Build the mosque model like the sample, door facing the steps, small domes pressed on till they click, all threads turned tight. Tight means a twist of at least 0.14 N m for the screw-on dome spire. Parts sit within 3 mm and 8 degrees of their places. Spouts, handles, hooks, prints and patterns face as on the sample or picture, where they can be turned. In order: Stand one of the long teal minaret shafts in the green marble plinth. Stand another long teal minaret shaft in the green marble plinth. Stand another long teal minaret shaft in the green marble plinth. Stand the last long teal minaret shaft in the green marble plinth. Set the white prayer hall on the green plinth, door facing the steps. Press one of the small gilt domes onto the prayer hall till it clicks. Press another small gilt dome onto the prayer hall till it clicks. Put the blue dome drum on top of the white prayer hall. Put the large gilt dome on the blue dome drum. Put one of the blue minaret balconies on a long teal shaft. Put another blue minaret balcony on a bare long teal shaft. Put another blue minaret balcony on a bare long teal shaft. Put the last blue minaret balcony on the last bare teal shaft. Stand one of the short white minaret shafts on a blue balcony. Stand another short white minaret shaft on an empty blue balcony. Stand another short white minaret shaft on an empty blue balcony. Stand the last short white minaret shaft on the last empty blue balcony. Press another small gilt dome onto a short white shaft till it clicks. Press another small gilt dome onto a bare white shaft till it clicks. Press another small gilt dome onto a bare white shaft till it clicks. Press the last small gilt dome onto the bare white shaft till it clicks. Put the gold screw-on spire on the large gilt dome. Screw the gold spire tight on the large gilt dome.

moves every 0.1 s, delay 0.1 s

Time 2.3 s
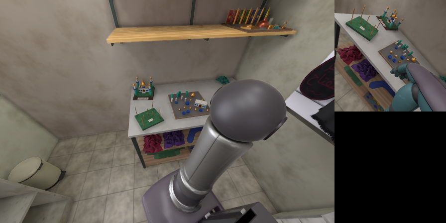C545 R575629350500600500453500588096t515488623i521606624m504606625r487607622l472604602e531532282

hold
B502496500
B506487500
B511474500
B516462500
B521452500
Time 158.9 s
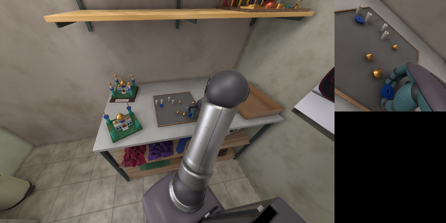C545 R546657396500600500477500597029t515524625i524569626m506568626r490540566l479539560e539543310

hold
Rt501508498i500497499m500496498r500500499
Rt502516497i499497498m500494498r500500497l500500497
R500493500t502513498i499499499m500496499l501500497
R499481500t501511498i499496499m500496499r500500497
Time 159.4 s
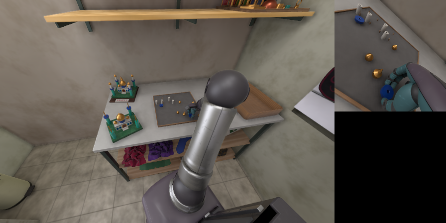C545 R546657396500600500477500597026t515525624i524567626m506566625r490540564l478540558e538543310

R491468500t501511498i499494499m500494498r500500497l501501498
R477458500500499500500t501512497i499493498m500493497r500500497l500500498
R460457500500498500500r500500497l500500498
R446461499500497500500r500500497l500500498
R436469497500496500500l500501498
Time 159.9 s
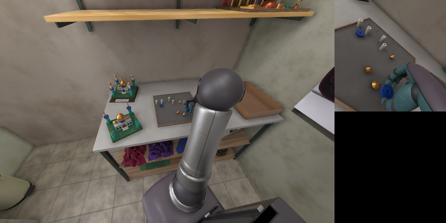C545 R538644397500600500476500597026t515525625i524567625m507566625r490540560l479540555e531539304

R430476495500495500500r500501497l500501498
R428480493500495500500
R428482490500494500500l500501498
R428482486500494501500
R429483483500494501500r499501499
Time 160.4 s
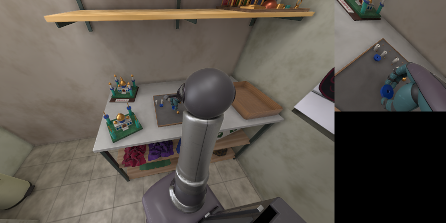C545 R511635395500600500469500595026t515525624i524567625m507566625r490541557l478541552e521536296

R429482481500495501500
R430482478500495500500
R432482475500495500500t500513497r500502499
R433482472500494500500
R434483469500494501500
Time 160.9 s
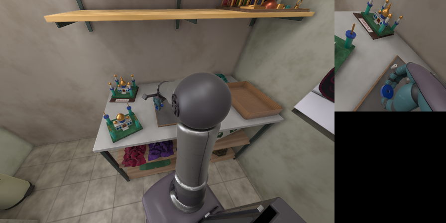C545 R483628387500600500462500593026t515525624i524567625m507566625r490542556l478542551e516534288

R435483467500495501500
R439484466500496501500
R445486467500496500500
R455491471
R465498476
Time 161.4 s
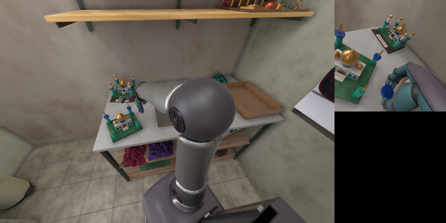C545 R458622374500600500456500590026t514525624i524567625m507566625r490543556l478542551e515533282

R477502483
hold
hold
hold
hold
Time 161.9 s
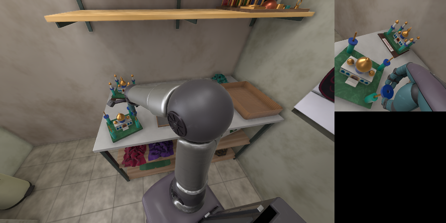C545 R450622369500600500455500589026t514525624i524567625m507566625r490543556l478542551e514533282

hold
hold
Rt502513497i499495499m499494498
hold
R502499500
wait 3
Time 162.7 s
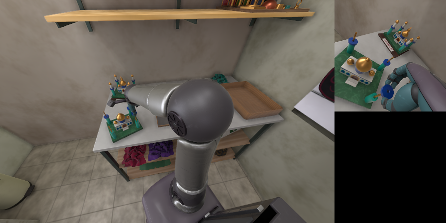C545 R450622369500600500455500589026t515525624i523567626m506566625r490543556l478542551e514533282

R501501499
R501503499
R501506499
R501507499
R502509499
R501510499
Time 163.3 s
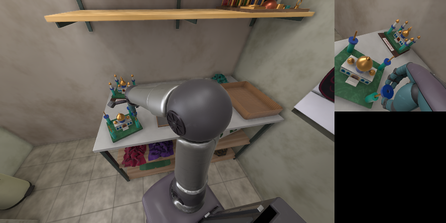C545 R450624369500600500455500589026t515525624i523567626m506566625r490543556l478542551e513534282

R501513500
R501516500
R501519500
R501520499
R501519499
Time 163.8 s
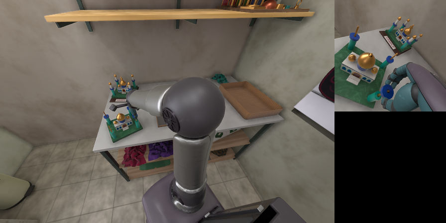C545 R450630369500600500455500589026t515525624i523567626m506566625r490543556l478542551e511534285

R501518499
R502515499
R502513500
R501509500
R501507500
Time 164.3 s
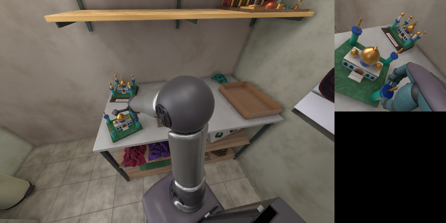C545 R451637369500600500455500589026t515525624i523567626m506566625r490543556l478542551e508535287

Rt500513497
hold
R501500499
hold
hold
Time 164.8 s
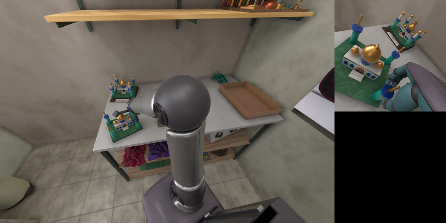C545 R450639369500600500455500589026t514526624i523567626m506566625r490543556l478542551e508535288

Rt501509498i500495499m500495499
Rt500503500i500498500m500498500
Rt500499500i500501500m500501500
Rt500497500i499503500m500503500
Rt500495500i500506500m500505500
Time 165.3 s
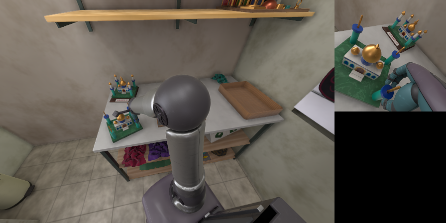C545 R450639369500600500455500589030t514523625i524568626m506568625r490543556l478542551e508535288

Rt501493500i500508500m500508500r500498504l500498504
Rt501496500i500505500m500506500l500499503
Rr500498507l501498506
Rr500500504
Rr500500502l500500503
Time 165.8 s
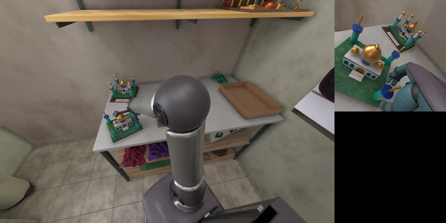C545 R450639369500600500455500589042t515518625i523575626m506575625r490541562l479539557e508535288

R501498499r500500502l500500502
R501488499r500500502l500500502
R502476500
R505463505500501500500r500500502
R510459512500503500500
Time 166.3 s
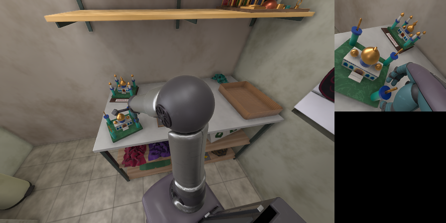C545 R451633369500600500455500590042t515518625i523575626m506575625r490541565l478539559e510534285

R515472521500510500500r500499501
R520490528500516500500
R522505531500521500500
R522511530500524500500
R521512529501525500500
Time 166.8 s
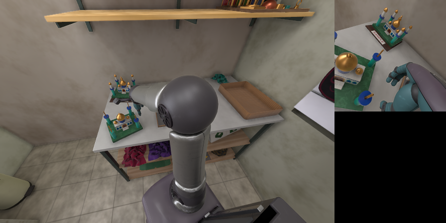C545 R457628378500600499472501596042t515518625i523575626m506575625r490540566l478539559e510534286

R521513528501525500500
R520513528501525500500
R520513528501525500500
R520513528500525500500
R520513528500525500500
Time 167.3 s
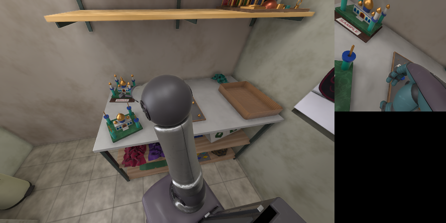C545 R465634390500600500509500600042t515518625i523575626m506575625r490540566l478539559e499538293

R521513528500525500500
R520513528501525500500
R520513527501525500500
R520513527500525499500
R521513527500525500500
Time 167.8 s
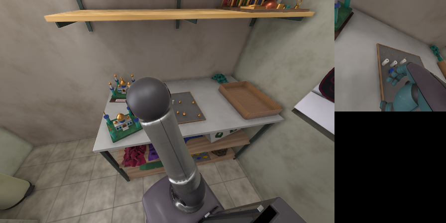C545 R472639401500600500539500592042t515518625i523575626m506575625r490540566l478539559e491543300

R521513528500525500500
R520513528500525500500
R520513528500525500500
R520513528500525500500
R520513528501524500500
